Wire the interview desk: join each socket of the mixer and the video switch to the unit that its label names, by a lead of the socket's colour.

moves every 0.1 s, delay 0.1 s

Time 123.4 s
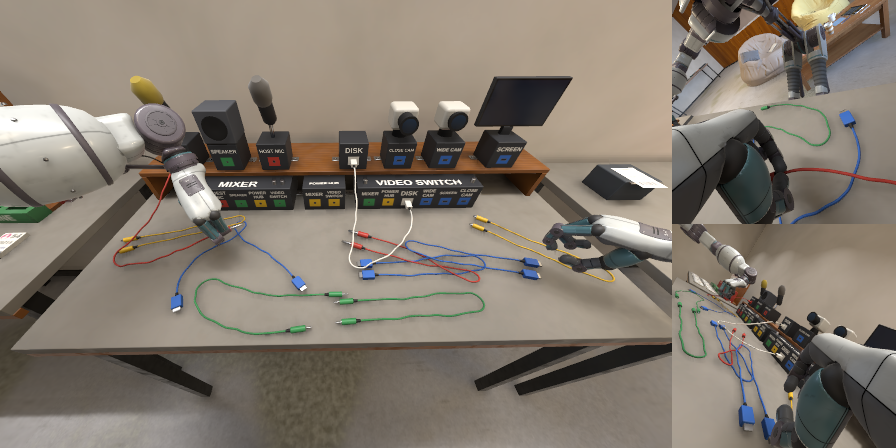C545 R627603329460587530431450552009t524537633i526580636m509554593e673540196 L426605343503600504427500569000t524452632i528432634m509445579e347538274 E500545

L481508516503467498500e483502469
L481511516503466498500e484502469
L481513515503466499500
L482514515503466499500
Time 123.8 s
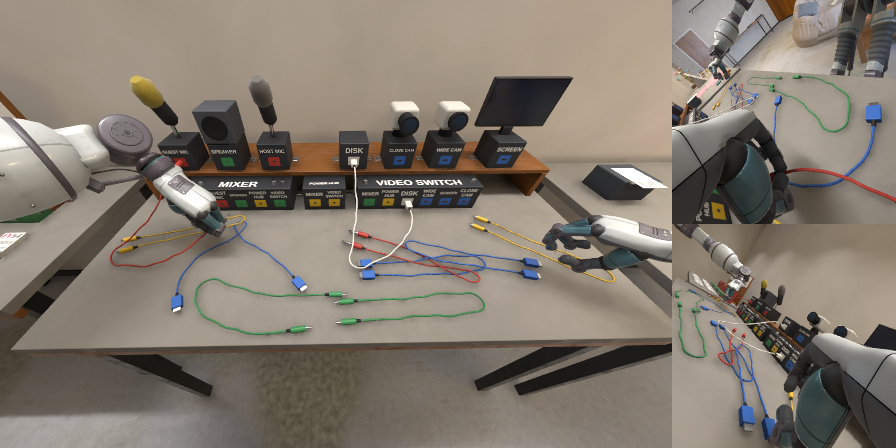C545 R627603329460587530431450552009t524537633i526580636m509554593e673540196 L419608350502600508404500528000t524452632i528432634m509445579e341539263 E500545

L482514516504468499500
L485514520503473500500
L489512525502480500500
L495510526502489500500e504500510
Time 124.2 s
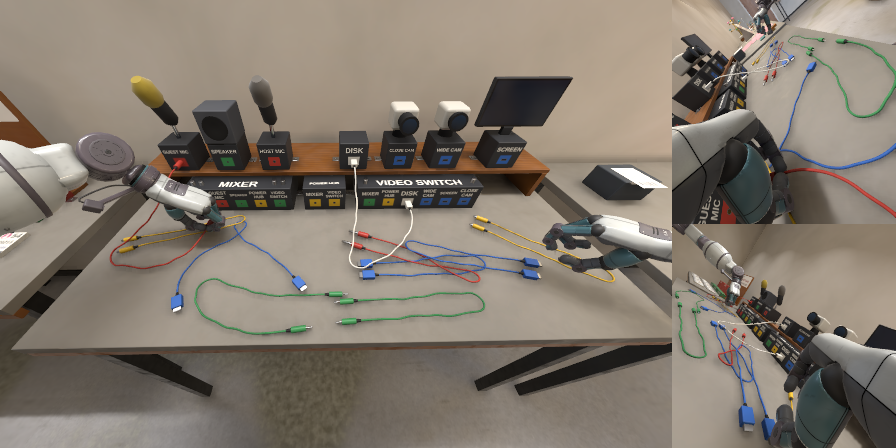C545 R627603329460587530431450552009t524537633i526580636m509554593e673540196 L412613357498599511401500488000t524452632i528432634m509445579e337540254 E500545

L499508523
L501504514
hold
hold
